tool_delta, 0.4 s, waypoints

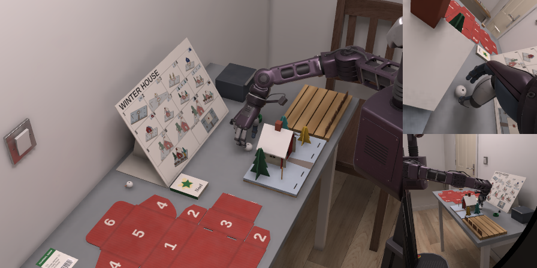R 90 1198 1438, 0 100 0, -68 0 -74, 40, tips 12 13 104, 20 65 106, 5 66 105, -8 34 56, -18 33 50. Base. Camera 1242, -3 63 78, 100 5 0

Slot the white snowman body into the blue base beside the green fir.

R499500526500500500499t500500500i500500500m500500500r500500499l500500500 B500500500
